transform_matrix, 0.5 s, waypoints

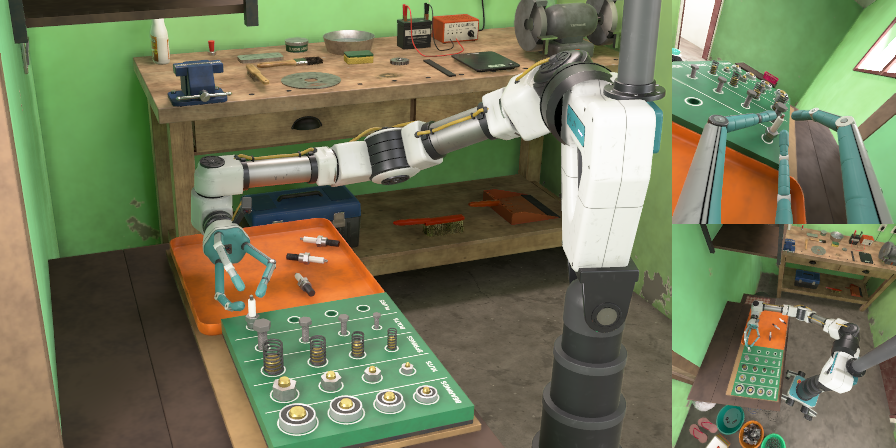R 586 22 100, -33 93 -12, 94 34 2, 28, tips 0 -20 199, 17 10 199, -18 10 200. Base. Camera 401 1334 825, 3 -91 -41, -100 -3 -1
matrix: -0.055 0.941 -0.334 0.586 0.107 0.338 0.935 0.022 0.993 0.016 -0.119 0.100; gripper: 0.028; thumb: 0.000 -0.020 0.199; index: 0.017 0.010 0.199; middle: -0.018 0.010 0.200
base: 0.000 0.000 0.000

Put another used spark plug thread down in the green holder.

matrix: -0.527 0.806 -0.270 0.552 0.404 0.517 0.755 -0.067 0.748 0.289 -0.598 0.111; gripper: 0.035; thumb: 0.000 -0.023 0.199; index: 0.021 0.012 0.199; middle: -0.021 0.012 0.199
